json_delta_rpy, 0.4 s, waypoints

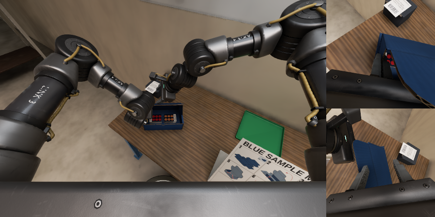R 526 20 267, 33 44 -83, 93 1 37, 62. L 511 110 142, 64 1 -76, 2 -100 0, 2. Base. Head 0 54. Camera 123 -1 711, 59 0 -81, 0 -100 0

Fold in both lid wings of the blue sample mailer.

{"right": {"position": {"x": 0.8, "y": 0.1, "z": 0.4}, "rotation": {"roll": 0.0, "pitch": 0.0, "yaw": -0.1}}, "left": {"position": {"x": 0.2, "y": 0.0, "z": -0.2}, "rotation": {"roll": -0.5, "pitch": 0.0, "yaw": 0.0}, "grip": 0.15}, "head": {"pan": -0.1, "tilt": 0.0}}
